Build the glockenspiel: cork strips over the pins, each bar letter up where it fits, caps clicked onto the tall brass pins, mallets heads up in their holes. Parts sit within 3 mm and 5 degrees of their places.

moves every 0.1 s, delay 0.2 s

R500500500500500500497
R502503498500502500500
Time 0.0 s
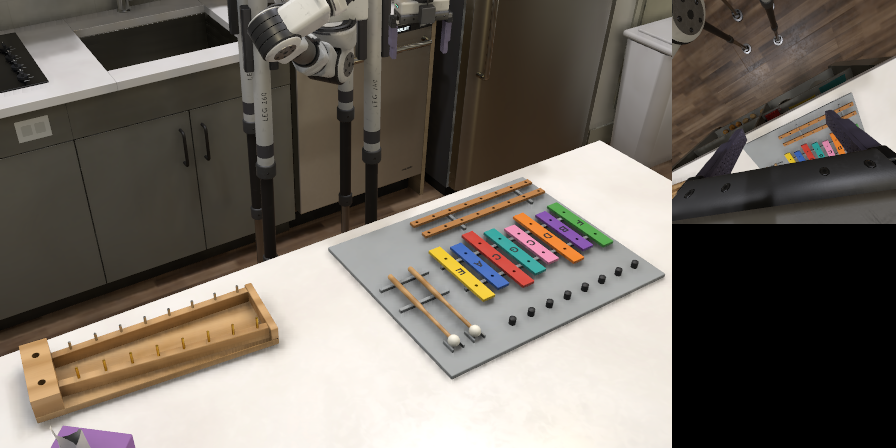C535 R546674664501600500597499525110e468649634

R505507494500505500490
R509513489500509500500
R513519484500512500486
R516524480500516500500
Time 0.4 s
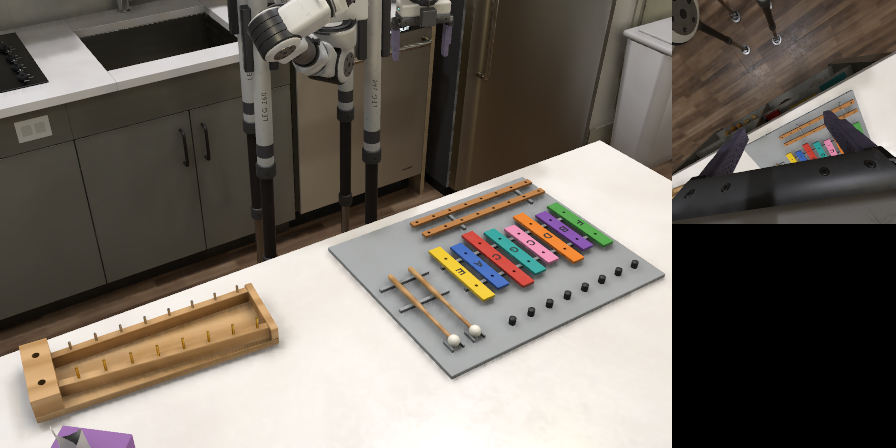C535 R548675663501600500598499520100e468649634

R519527477500518500492e509509491
R520529476499519500500e513513488
R521530476499519500491
R520529476499520500500e513511490
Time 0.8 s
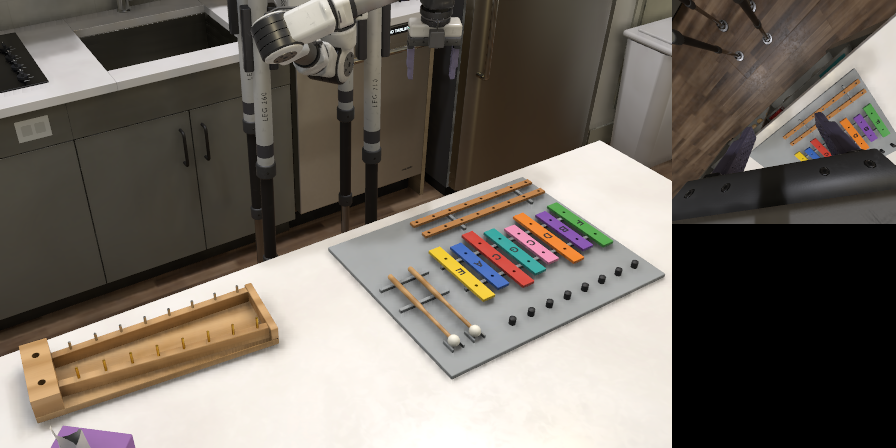C535 R554685655501600501600499498083e470650633

R520528476500520500491e515517487
R521530476500519500500e515516488
R521530475500519500492e514508493
R520529476499519500500e513504495
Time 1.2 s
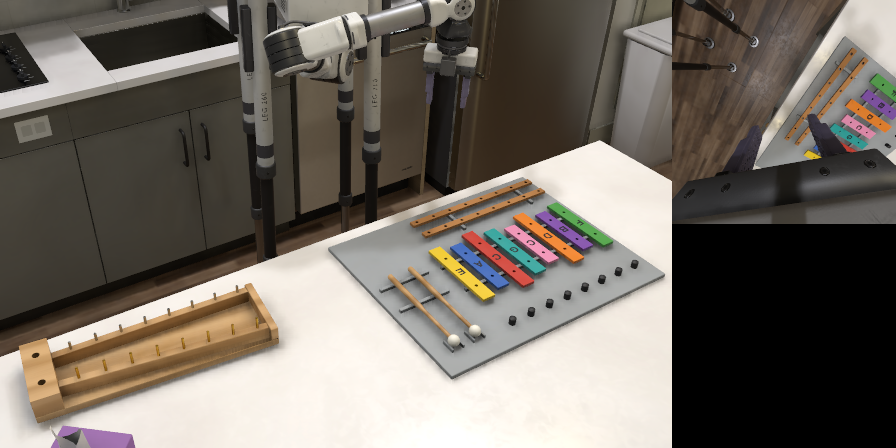C535 R563697645500600501596500471064e476656628

R520528476499520500491
R520529476499520500500e516515491
R521529476499519500492e518525487
R520529476499519499500
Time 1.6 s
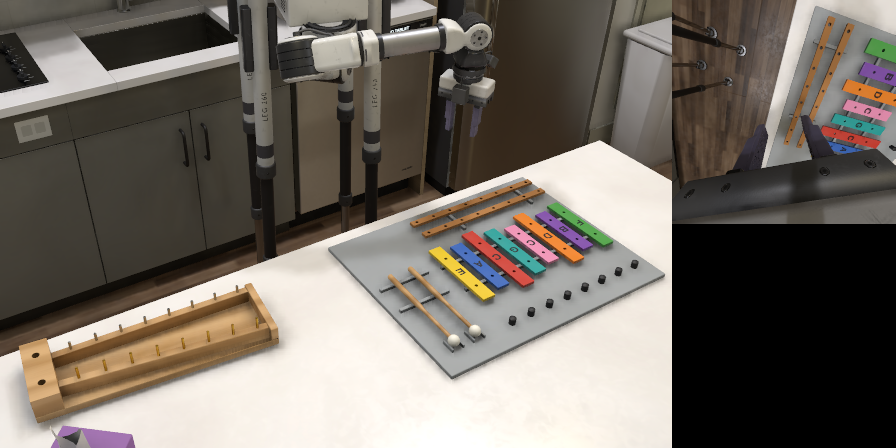C535 R571709635499600501584501446047e482659625

R520528476500519500493
R519527478500518500500
R517525480499516500495
R514524483499514499500
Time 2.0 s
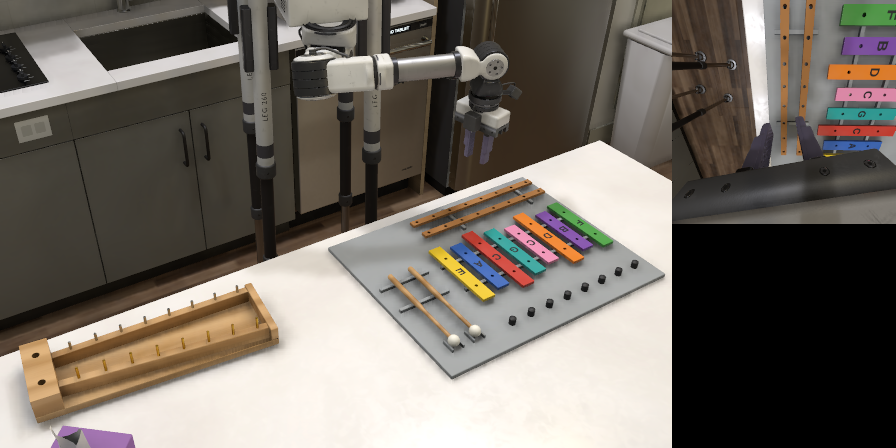C535 R579720625499600501567502426032e489667621

R511525486499511500500
R508525491500507500500
R505522495500504500500
R502516498
